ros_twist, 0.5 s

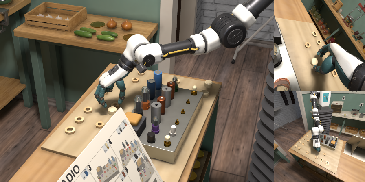R 647 -311 60, 0 0 -100, 99 -15 0, 41, tips 15 19 125, 24 75 126, 6 75 126, -10 40 66, -21 40 59. Base. Camera 1064 848 882, -34 -77 -53, -91 41 0

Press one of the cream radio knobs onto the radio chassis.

twist: {linear: {x: 0.003, y: 0.001, z: -0.018}, angular: {x: 0.00, y: -0.01, z: -0.01}}
gripper: {position: 0.041}
thumb: {thumb_x: 0.000, thumb_y: 0.000, thumb_z: 0.000}
index: {index_x: 0.000, index_y: 0.000, index_z: 0.000}
middle: {middle_x: 0.000, middle_y: 0.000, middle_z: 0.000}
ring: {ring_x: 0.000, ring_y: 0.000, ring_z: 0.000}
little: {little_x: 0.000, little_y: 0.000, little_z: 0.000}
cmd_vel: {linear: {x: 0.000, y: 0.000}, angular: {z: 0.000}}
